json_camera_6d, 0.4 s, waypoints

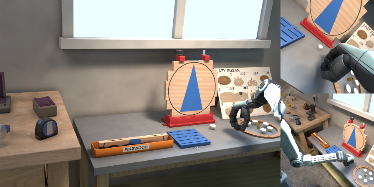R 490 160 1489, -6 95 31, -41 -30 86, 35, tips 19 29 148, 31 83 150, 8 82 149, -13 48 73. Base. Camera 638, 6 -95 -31
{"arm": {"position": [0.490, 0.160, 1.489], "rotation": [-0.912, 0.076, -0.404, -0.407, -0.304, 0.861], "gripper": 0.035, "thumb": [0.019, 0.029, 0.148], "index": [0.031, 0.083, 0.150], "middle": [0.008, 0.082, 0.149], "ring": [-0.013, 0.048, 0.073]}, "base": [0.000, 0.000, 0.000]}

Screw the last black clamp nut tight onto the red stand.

{"arm": {"position": [0.456, 0.017, 1.495], "rotation": [-0.894, 0.082, -0.440, -0.445, -0.276, 0.852], "gripper": 0.020, "thumb": [0.021, 0.044, 0.145], "index": [0.030, 0.074, 0.148], "middle": [0.008, 0.076, 0.148], "ring": [-0.013, 0.051, 0.067]}, "base": [0.000, 0.000, 0.000]}
